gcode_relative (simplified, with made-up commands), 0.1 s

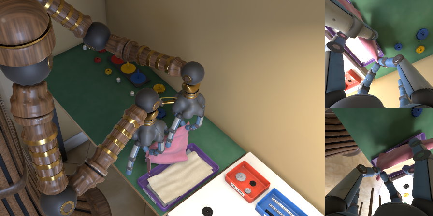R 422 -219 957, 1 1 -100, 51 -86 0, 1, tips 0 -6 175, 116 0 177, 2 15 174, -115 0 177. L 604 -170 958, -3 -2 -100, -48 88 0, 0, tips 0 11 175, 115 0 177, 0 -8 173, -115 0 177. Base. Camera 47 -1104 2297, 29 59 -75, 91 -41 3

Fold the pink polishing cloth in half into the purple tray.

T1 G91 G1 X-2.3 Y6.6 Z0.5 A0.0 B0.0 C0.0 S0.0
T2 G91 G1 X-2.5 Y6.9 Z0.0
